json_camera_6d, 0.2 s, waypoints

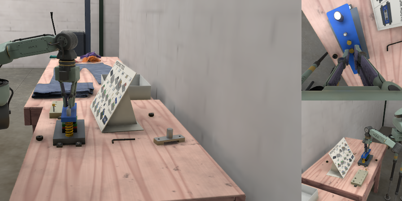R -330 10 1348, -3 97 25, 99 6 -13, 12. Base. Camera 497, 4 -97 -25
{"arm": {"position": [-0.330, 0.010, 1.348], "rotation": [0.142, -0.246, 0.959, 0.990, 0.063, -0.130], "gripper": 0.012}, "base": [0.000, 0.000, 0.000]}

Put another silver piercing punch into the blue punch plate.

{"arm": {"position": [-0.330, 0.019, 1.351], "rotation": [0.142, -0.242, 0.960, 0.989, 0.067, -0.130], "gripper": 0.008}, "base": [0.000, 0.000, 0.000]}
